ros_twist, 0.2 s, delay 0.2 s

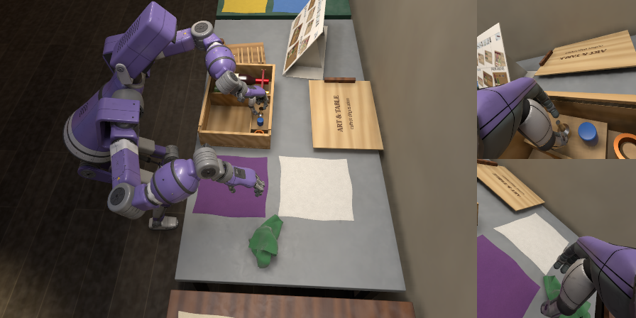R 488 -470 183, 0 0 -100, 100 0 0, 60, tips 15 9 124, 21 84 125, 4 84 125, -12 85 122. L 600 -44 82, 15 -13 -98, -88 -47 -7, 17, tips 15 -25 124, 15 -69 125, 7 -44 73, -10 -41 66. Base. Camera 451 -1043 1202, 2 56 -83, 99 -10 -4

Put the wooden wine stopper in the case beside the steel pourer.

right_twist: {linear: {x: 0.000, y: 0.000, z: 0.000}, angular: {x: 0.00, y: 0.00, z: 0.00}}
right_gripper: {position: 0.060}
right_thumb: {thumb_x: 0.000, thumb_y: 0.000, thumb_z: 0.000}
right_index: {index_x: 0.000, index_y: 0.000, index_z: 0.000}
right_middle: {middle_x: 0.000, middle_y: 0.000, middle_z: 0.000}
right_ring: {ring_x: 0.000, ring_y: 0.000, ring_z: 0.000}
left_twist: {linear: {x: -0.049, y: 0.088, z: 0.157}, angular: {x: 0.00, y: 0.00, z: 0.00}}
left_gripper: {position: 0.021}
left_thumb: {thumb_x: 0.000, thumb_y: 0.006, thumb_z: 0.000}
left_index: {index_x: 0.000, index_y: -0.008, index_z: 0.000}
left_middle: {middle_x: 0.000, middle_y: 0.000, middle_z: 0.000}
left_ring: {ring_x: 0.000, ring_y: 0.000, ring_z: 0.000}
cmd_vel: {linear: {x: 0.000, y: 0.000}, angular: {z: 0.00}}
